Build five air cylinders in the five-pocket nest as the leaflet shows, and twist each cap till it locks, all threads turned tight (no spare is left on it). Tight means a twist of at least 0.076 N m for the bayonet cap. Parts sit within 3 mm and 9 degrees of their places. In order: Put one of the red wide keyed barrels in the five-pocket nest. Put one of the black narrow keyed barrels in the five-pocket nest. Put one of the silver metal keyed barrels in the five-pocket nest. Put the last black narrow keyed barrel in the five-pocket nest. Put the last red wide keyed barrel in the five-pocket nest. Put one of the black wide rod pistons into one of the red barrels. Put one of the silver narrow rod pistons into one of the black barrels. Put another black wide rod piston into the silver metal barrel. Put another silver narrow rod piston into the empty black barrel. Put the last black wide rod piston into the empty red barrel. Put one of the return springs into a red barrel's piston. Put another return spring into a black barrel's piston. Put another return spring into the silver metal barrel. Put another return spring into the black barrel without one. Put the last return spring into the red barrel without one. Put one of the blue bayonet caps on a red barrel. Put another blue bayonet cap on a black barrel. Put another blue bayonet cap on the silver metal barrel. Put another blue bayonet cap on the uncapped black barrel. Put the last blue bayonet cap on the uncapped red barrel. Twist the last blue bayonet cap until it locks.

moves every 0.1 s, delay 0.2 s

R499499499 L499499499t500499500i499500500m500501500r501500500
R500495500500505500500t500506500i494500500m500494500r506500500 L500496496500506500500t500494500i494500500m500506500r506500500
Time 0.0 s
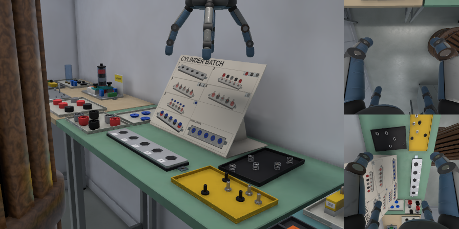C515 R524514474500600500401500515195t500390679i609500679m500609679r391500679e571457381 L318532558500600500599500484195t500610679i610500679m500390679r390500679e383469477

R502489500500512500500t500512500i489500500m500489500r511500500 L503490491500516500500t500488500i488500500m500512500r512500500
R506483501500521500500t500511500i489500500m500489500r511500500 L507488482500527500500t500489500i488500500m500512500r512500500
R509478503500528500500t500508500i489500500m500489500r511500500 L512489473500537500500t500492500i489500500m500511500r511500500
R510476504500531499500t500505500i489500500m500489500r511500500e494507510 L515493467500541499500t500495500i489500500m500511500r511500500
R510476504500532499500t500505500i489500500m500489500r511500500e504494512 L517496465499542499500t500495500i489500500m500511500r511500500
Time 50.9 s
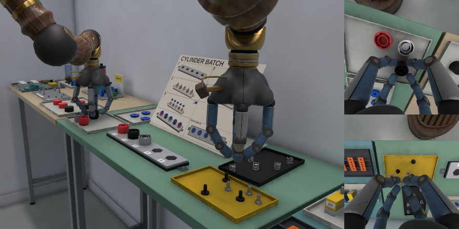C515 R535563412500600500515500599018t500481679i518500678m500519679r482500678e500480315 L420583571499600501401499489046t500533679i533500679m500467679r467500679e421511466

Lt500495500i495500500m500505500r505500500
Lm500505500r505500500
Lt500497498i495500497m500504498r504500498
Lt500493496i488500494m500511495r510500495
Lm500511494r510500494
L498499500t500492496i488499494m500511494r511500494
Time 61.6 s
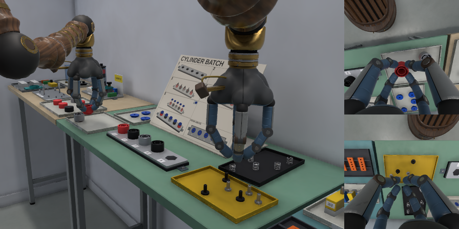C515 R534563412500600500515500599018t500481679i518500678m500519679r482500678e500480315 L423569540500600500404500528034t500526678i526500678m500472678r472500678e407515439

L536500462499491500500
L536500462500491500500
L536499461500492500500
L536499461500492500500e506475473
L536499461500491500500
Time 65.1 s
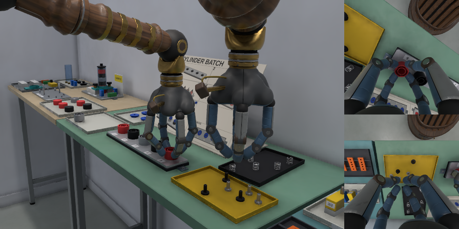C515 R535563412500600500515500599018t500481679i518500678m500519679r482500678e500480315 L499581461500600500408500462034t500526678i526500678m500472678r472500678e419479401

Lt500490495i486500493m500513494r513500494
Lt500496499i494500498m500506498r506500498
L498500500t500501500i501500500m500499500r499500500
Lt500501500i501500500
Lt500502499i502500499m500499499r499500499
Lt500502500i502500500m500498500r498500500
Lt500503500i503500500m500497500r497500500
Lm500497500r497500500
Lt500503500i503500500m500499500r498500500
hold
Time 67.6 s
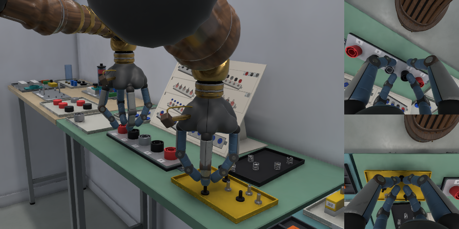C515 R518579416500600500515500599018t500481679i518500678m500519679r482500678e494489317 L462570488501600500407501463047t500533679i533500679m500467679r467500679e411484399

L457497532e503513515
L456497532
L456497532
L456497532
L456497532
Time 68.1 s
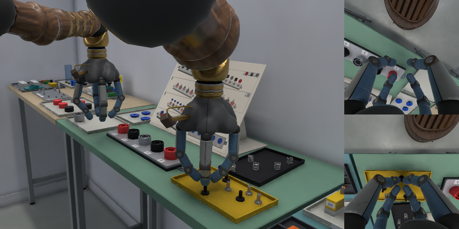C515 R518579416500600500515500599018t500481679i518500678m500519679r482500678e494489317 L439568506501600500407501463047t500533679i533500679m500466679r466500679e411493406

L457497533
L456497533
L456497532
L457497532
L457497533
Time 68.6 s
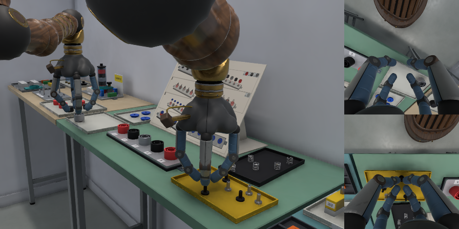C515 R518579416500600500515500599018t500481679i518500678m500519679r482500678e494489317 L415566524500600500407500463047t500533679i533500679m500466679r466500679e411504421

L456497533
L456497532
L456497532500501500500
L456497532
L456498532
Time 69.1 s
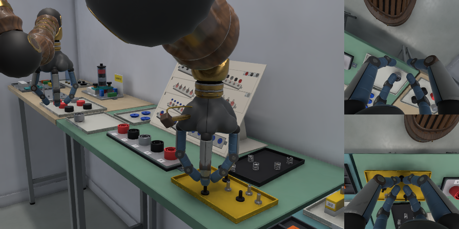C515 R518579416500600500515500599018t500481679i518500678m500519679r482500678e494489317 L391565542500600500407500463047t500533679i533500679m500466679r466500679e407517443

L457498532
L462497528
L469498523e489506529
L472498520e503500528
L473498519e506498529
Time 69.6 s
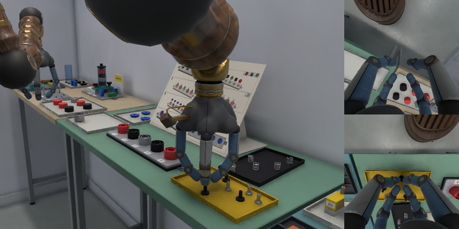C515 R518579416500600500515500599018t500481679i518500678m500519679r482500678e494489317 L368563559500600499407500464047t500533679i533500679m500466679r466500679e392527466

L473498520e504498529
L473499521e502497529
L472498521e499497529
L472498521e497497528
L472498521e494498528
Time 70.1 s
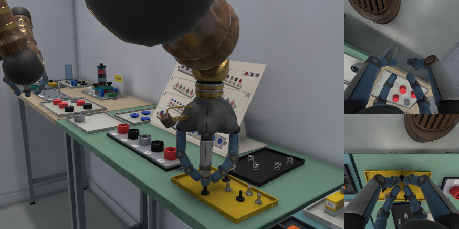C515 R518579416500600500515500599018t500481679i518500678m500519679r482500678e494489317 L353562571500600499407500464047t500533679i533500679m500466679r466500679e392527483

L472498521e492498527
L472498520e499494530
L475498519e510488532
L482498515e515485528
L488498510e514487519
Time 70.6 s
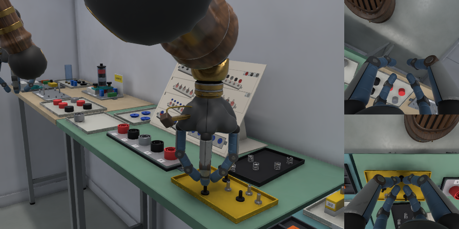C515 R518579416500600500515500599018t500481679i518500678m500519679r482500678e494489317 L338562582501600498407500464047t500533679i533500679m500466679r466500679e389525500

L495499505e509493508
Le505498501
hold
hold
hold
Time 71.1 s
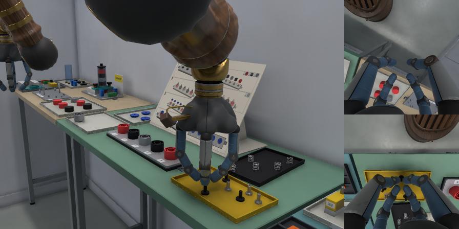C515 R518579416500600500515500599018t500481679i518500678m500519679r482500678e494489317 L332561587501600499407500464047t500533679i533500679m500466679r466500679e394520509

hold
R500500499
hold
hold
R499506500
R499513500501501500500
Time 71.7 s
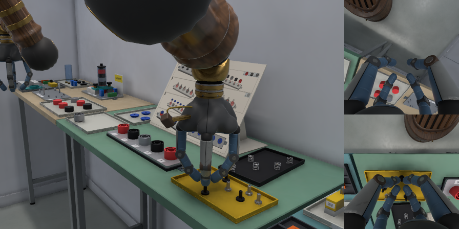C515 R518579416500600500515500599018t500481679i518500678m500519679r482500678e494489317 L332561587500600500407500464047t500533679i533500679m500466679r466500679e394520509

R499512500
R499508499
hold
hold
hold
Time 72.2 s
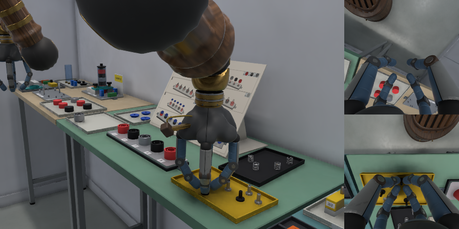C515 R518584416500600501516500599018t500481679i518500678m500519679r482500678e492491317 L332561587500600500407500464047t500533679i533500679m500466679r466500679e394520509

hold
Rt500503500i498500501m500497500r502500501
Rt500505500i496500501m500495500r504500501
Rt500505500i495500500m500495500r505500500
Rt500505500i494500500m500495500r506500500
Rt500505500i494500500m500495500r506500500
Rt500505500i494500500m500494500r506500500
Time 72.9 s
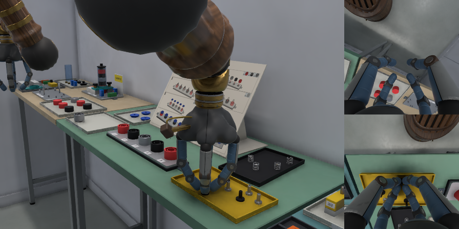C515 R518584416500600501516499599010t500486679i516500679m500515679r484500679e492491317 L332561587500600500407500464047t500533679i533500679m500466679r466500679e394520509

Rt500501499i498500499m500499499r507500499
Rt500513492i481500488m500481488r519500488
Rt500524483i465500473m500466474r534500473
Rt500526482i462500471m500464472r536500470
Rt500522485i466500475m500468476r532500475
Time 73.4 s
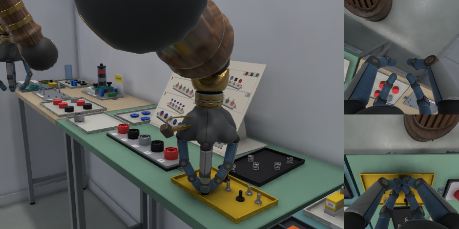C515 R518584416500600501516499599003t500489679i512500680m500512679r489500681e492491317 L332561587500600500407500464047t500533679i533500679m500466679r466500679e394520509

R499493500i467500475
R499484501
R495475506500500499500
R490470513501500498500
R483474526502500498500t500523483i465500473m500466474r534501473
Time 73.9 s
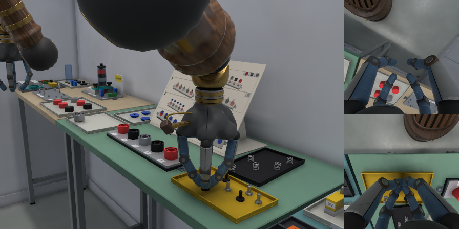C515 R519581416500600501516499599001t500490678i511500679m500511678r490500679e493490317 L332561587500600500407500464047t500533679i533500679m500466679r466500679e394520509

R476483537502500498500t500526481i461500469m500462470r538501469
R472492543501499497500t500529478i458500464m500459465r541501464
R471497545501499497500t500530478i456499462m500457463r543500462
R471499545502500497500
R471500544503500497500
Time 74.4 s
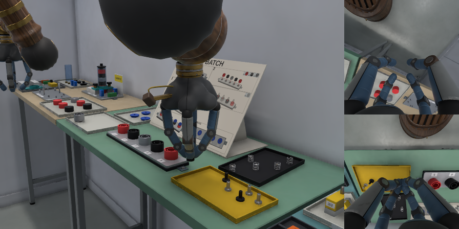C515 R509570432504600503515496599001t500491678i511500679m500511678r490500679e496494326 L332561587500600500407500464047t500533679i533500679m500466679r466500679e394520509

R471500543503500497500
R471499543503500497500
R472499543502500497500
R472500544502500497500
R472500544503500497500
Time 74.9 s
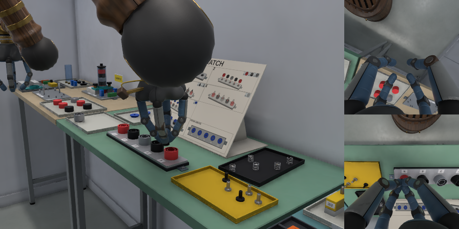C515 R493570457509599507515492599000t500491678i510500679m500511678r490500679e497504348 L332561587500600500407500464047t500533679i533500679m500466679r466500679e394520509

R471499543503500497500 L499499499
R471499543503500496500
R472499543503499496500e492507545
R472499543503499497500e492504545
R473500543504500497500e490503544
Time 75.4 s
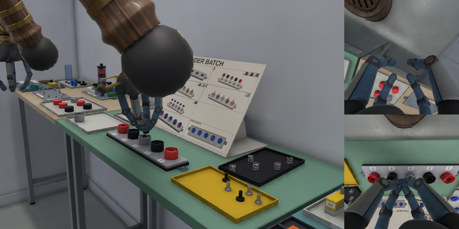C515 R478570482515598510514488598000t500491678i510500679m500511678r490500679e492513375 L332561587500600500407500464047t500533679i533500679m500466679r466500679e394520509

R473500543504500497500e489501544
R473500542504500497500e489498544
R476502536504499497500
R482505529504499497500
R489507518503500498500
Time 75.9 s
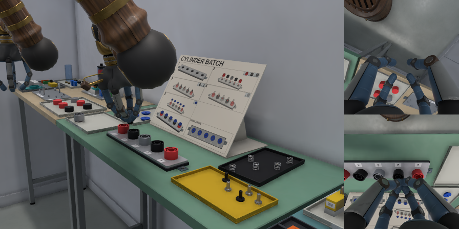C515 R462570507520597514514483598000t500491678i510500679m500511678r490500679e486513401 L332561587500600500407500464047t500533679i533500679m500466679r466500679e394520509

R494507509503500498500t500529478m501457463r542501463
R498504503
hold
hold
hold
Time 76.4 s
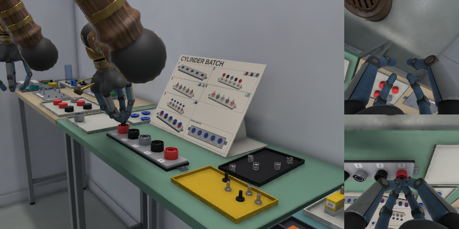C515 R456574517524596517513479597000t500491678i510500679m500511678r490500679e482513410 L332561587500600500407500464047t500533679i533500679m500466679r466500679e394520509

hold
hold
R501499498
hold
hold
hold
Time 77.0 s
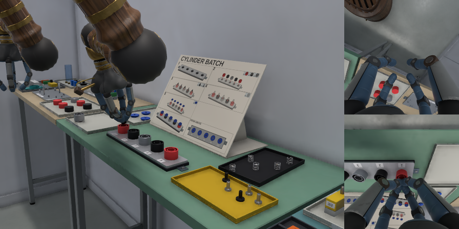C515 R457574517524595518512479597000t500491678i510500679m500511678r490500679e482513409 L332561587500600500407500464047t500533679i533500679m500466679r466500679e394520509

R499503499
R498507498500500501500
R498506497
R499502497
R499500498
R499500498499500501500
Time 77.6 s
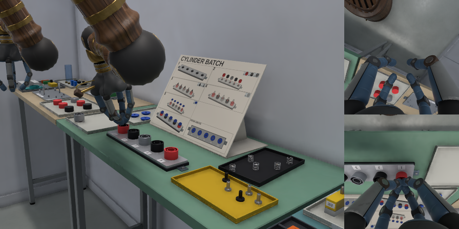C515 R456576516523596518513479597000t500491678i510500679m500511678r490500679e482514408 L332561587500600500407500464047t500533679i533500679m500466679r466500679e394520509

R502500500495500507500
R505500502491500513500
R506500503489500515500e507488518
R505501503490500514500e507487519
R503500502494500509500
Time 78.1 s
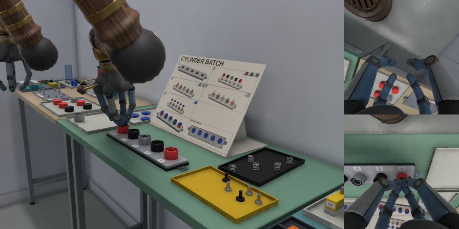C515 R456577516513599510514488598000t500491678i510500679m500511678r490500679e482513411 L332561587500600500407500464047t500533679i533500679m500466679r466500679e394520509

hold
hold
hold
Rt500522485i465499473m502466474r534501474
Rt500508496i487500493m501487493r513500493
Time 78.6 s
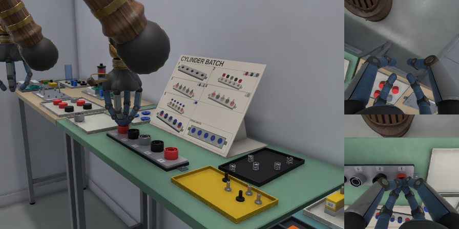C515 R457577517500600500515500599000t500491678i510500679m500511678r490500679e484509416 L332561587500600500407500464047t500533679i533500679m500466679r466500679e394520509

Rt500499500i501500500m500501500r499500500
Rm500501500
Rt500499499i501500499m500501499r499500499
Rt500498499i501500499m500501499r499500499
Rt500495499i505500499m500505499r494500499
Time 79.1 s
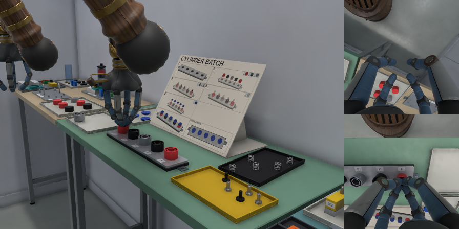C515 R457577517500600500515500599005t500488679i513500680m500513679r488500680e484509416 L332561587500600500407500464047t500533679i533500679m500466679r466500679e394520509

Rt500493500i507500499m500507500r492500499
Rt500495501i505500500m500505501r494500500
Rm500502501r497500501
R500498498
R500492499
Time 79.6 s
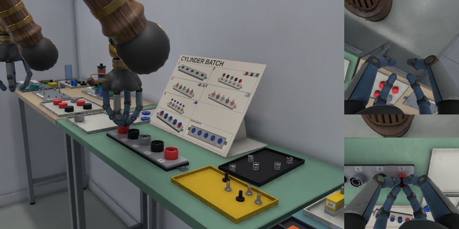C515 R457577517500600500515500599018t500482678i519500678m500519679r481500678e484509416 L332561587500600500407500464047t500533679i533500679m500466679r466500679e394520509

R501488497r501500500
R510491485
R521497472
R528499462e509508462
R531499458e509507459
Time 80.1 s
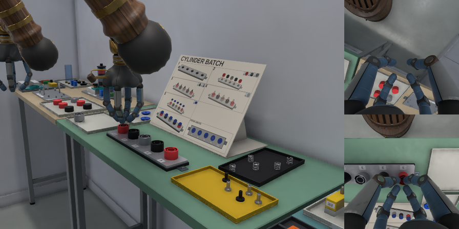C515 R459574515500600500515500599018t500481679i519500679m500519679r481500679e485510413 L332561587500600499407500464047t500533679i533500679m500466679r466500679e394520509

R531500457e507506459
R531500457e505504459
R532500458e505502460
R532500458e505500461
R532500457e506498461
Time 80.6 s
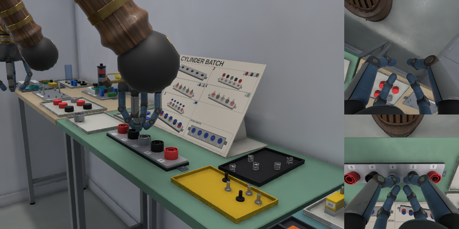C515 R476574493500600502515498599018t500481679i519500679m500519679r481500679e488514389 L332561587500600499407500464047t500533679i533500679m500466679r466500679e394520509

R532500456e506495461
R532500456
R532500457
R532500457
R532500457
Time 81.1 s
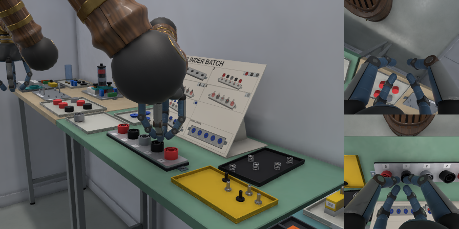C515 R494574470500600502515498599018t500481679i519500679m500519679r481500679e490513365 L332561587500600499407500464047t500533679i533500679m500466679r466500679e394520509

R532499457
R532499458
R531500458
R531500457e503485469
R531500458
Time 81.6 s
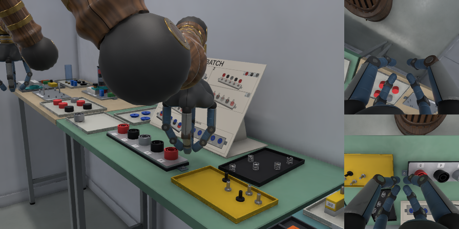C515 R512574447500600501515499599018t500481679i519500679m500519679r481500679e490508344 L332561587500600500407500464047t500533679i533500679m500466679r466500679e394520509

R530501459
R526504465
R520508472
R512510482
R506509491
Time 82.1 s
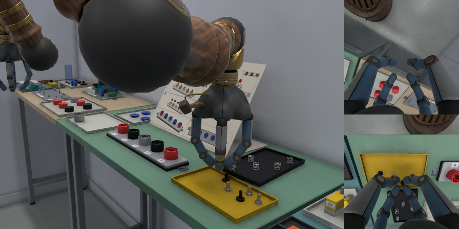C515 R529575425500600501515499599018t500481679i519500679m500519679r481500679e489501327 L332561587500600500407500464047t500533679i533500679m500466679r466500679e394520509

R502505496
hold
hold
hold
R499499500
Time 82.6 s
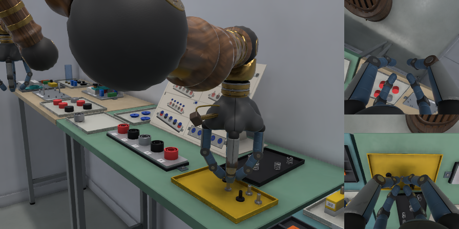C515 R533579419500600501515500599018t500481679i519500679m500519679r481500679e488500325 L332561587500600500407500464047t500533679i533500679m500466679r466500679e394520509

hold
R499499501
R498499501
hold
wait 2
R499507500
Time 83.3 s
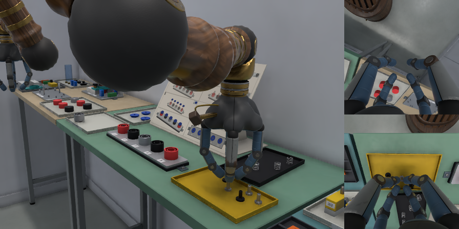C515 R532579420500600500515500599018t500481679i519500679m500519679r481500679e488501325 L332561587500600500407500464047t500533679i533500679m500466679r466500679e394520509

R499513500
R498512500
R498508500
R499504499
hold
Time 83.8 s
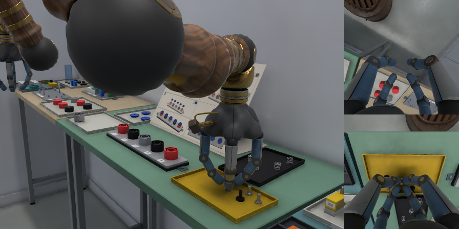C515 R532584420500600500515500599018t500481679i519500679m500519679r481500679e487502326 L332561587500600500407500464047t500533679i533500679m500466679r466500679e394520509

hold
R499499500
Rt500503500i498500500m500497500r503500500
Rt500505500i495500500m500495500r505500500
Rt500505500m500494500r506500500
Rt500505500i495500500m500494500r506500500
Rt500505500i495500500m500494500r506500500
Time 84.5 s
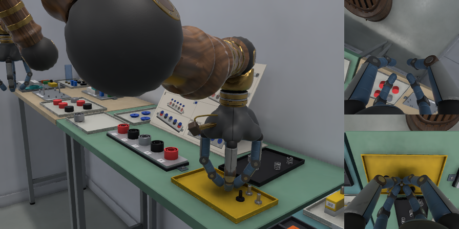C515 R532584420500600500515500599014t500484679i518500679m500517679r483500679e487502326 L332561587500600500407500464047t500533679i533500679m500466679r466500679e394520509

Rt500506500i495500500m500494499r506500499
Rt500501500i494500500m500498499r502500499
Rt500508495i490500494m500488493r512500493
Rt500520487i473500481m500471480r529500480
Rt500529479i461500467m500459467r541500467
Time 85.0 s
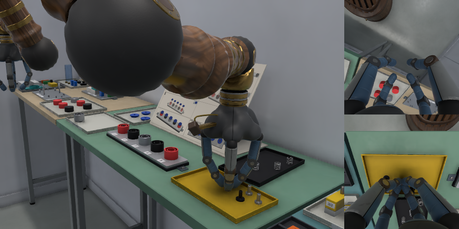C515 R532584420500600500515500599005t500488681i513500680m500513681r488500681e487502326 L332561587500600500407500464047t500533679i533500679m500466679r466500679e394520509

R499498499t500523484i468499476m501465474r534500474
R499492499i469499477
R499485501r534501475
R495476506500500499500
R489470512501500498500
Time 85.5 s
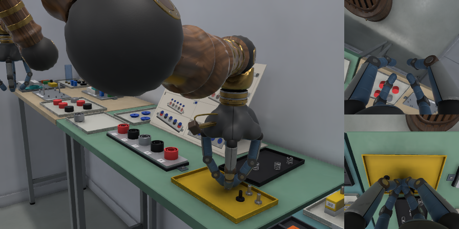C515 R532583420500600500515500599001t500490679i510501678m499511679r490500679e487502326 L332561587500600500407500464047t500533679i533500679m500466679r466500679e394520509

R480473523502500498500t500524483i467498474m501464472r536501472
R472482533502500498500t500526481i464498470m501460468r539501468
R468492540502500497500t500529478i460498466m501457463r543501464
R467497541502500497500t500528479i461498467m501458465r542501465
R466499540502500497500t500525481i465498471m501461469r538501469
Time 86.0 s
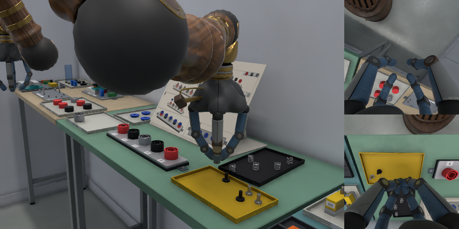C515 R524570430503600503515497599001t500490679i510501678m499511679r490500679e489503329 L332561587500600500407500464047t500533679i533500679m500466679r466500679e394520509

R467500539502500497500t500522485i470498477m501466475r534501475
R467500540503499497500
R466499540503499497500
R467499540503500496500t500523484i467498475m501464473r536501473
R467500540503500496500
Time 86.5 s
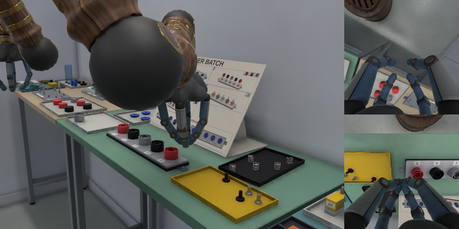C515 R506570453509599507514492599001t500490678i510501678m499511679r490500679e488511345 L332561587500600500407500464047t500533679i533500679m500466679r466500679e394520509

R467500539503500497500
R467499539503500497500t499526481i464498470m501460468r539501468
R467499539503500497500t499529478i460498465m501457463r543501463e493508539
R467500539503500497500t499526481i464498470m501460468r539501468
R468500539503500496500t499529478i461498466m502457463r543501463
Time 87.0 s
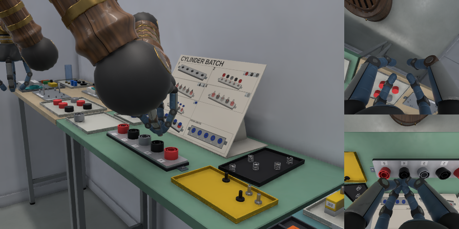C515 R488570476515598511514487598001t500490678i510501678m499511679r490500679e484518365 L332561587500600500407500464047t500533679i533500679m500466679r466500679e394520509

R468501538503500496500t499530477i459498464m502455461r544502461
R472503533504499497500t499530477
R478505526504499497500t499530477
R486507516503500497500t499530477
R493507508503500498500e499499507
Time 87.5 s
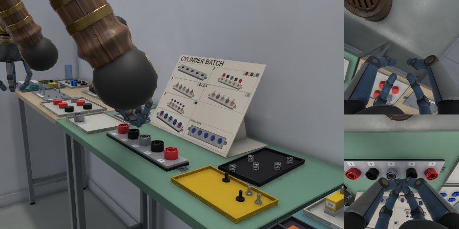C515 R471571497520597514513483598000t500491678i510501678m500511679r490500679e478521387 L332561587500600500407500464047t500533679i533500679m500466679r466500679e394520509

R498504503t499528479i461498467m501458464r542502465
R500501499t499529479m501457464r542502464
Rt499524483i466498474m502463471r537502471
Rt499521485i470497477m502466474r533502475
Rt499522485
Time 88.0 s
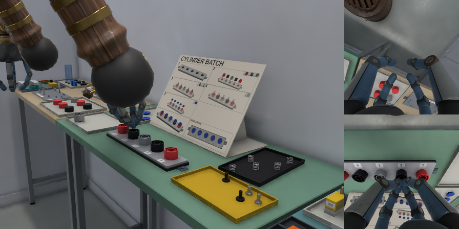C515 R467574503523596517513480597000t500491678i510501678m499511679r490500679e477521391 L332561587500600500407500464047t500533679i533500679m500466679r466500679e394520509

Rt499522485
hold
R501499498
hold
R500500498
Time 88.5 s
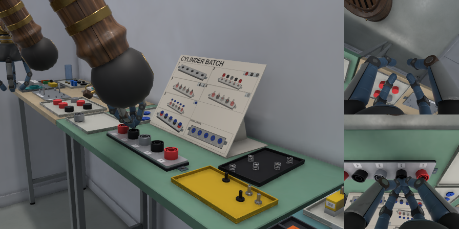C515 R467574503523596518512479597001t500490678i511500678m500511679r490500679e477521390 L332561587500600500407500464047t500533679i533500679m500466679r466500679e394520509

hold
hold
R499503498500500499500
R499506498
R498505498
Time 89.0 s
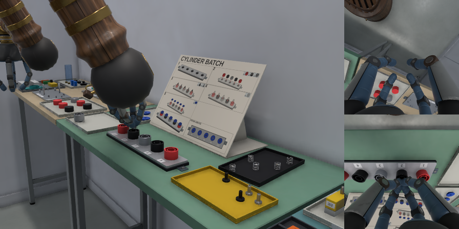C515 R467574503523596518512479597001t500490678i511500678m500511679r490500679e477521390 L332561587500600500407500464047t500533679i533500679m500466679r466500679e394520509

R498503497
R498501497
R499500498499500501500
R502500500495500507500
R505501501491500513500
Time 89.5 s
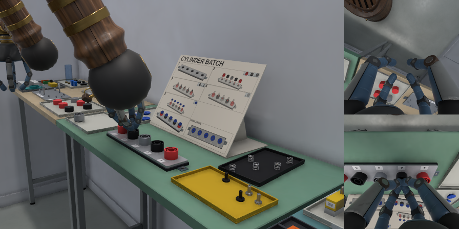C515 R466576502524596517512479597001t500490678i511500678m500511679r490500679e476522389 L332561587500600500407500464047t500533679i533500679m500466679r466500679e394520509

R506501503489500515500t499523484i467498475m502464472r535502473
R505501503490500514500t499523484
R502500502494500509500t499523484
Rt499526481i464498470m501460468r539502468
Rt499522486i469498477m502466475r533502475
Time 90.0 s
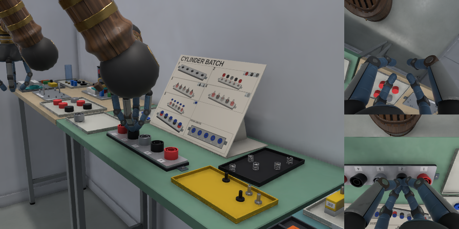C515 R468577503502600501515499599001t500490678i511501678m500511679r490500679e479518399 L332561587500600500407500464047t500533679i533500679m500466679r466500679e394520509

Rt499522486
Rt499522485
Rt499520487i472498480m501469478r531502478
R501499499t500509494i487499492m501485491r515501491
Rt500499500i501500500m501500500r499500500
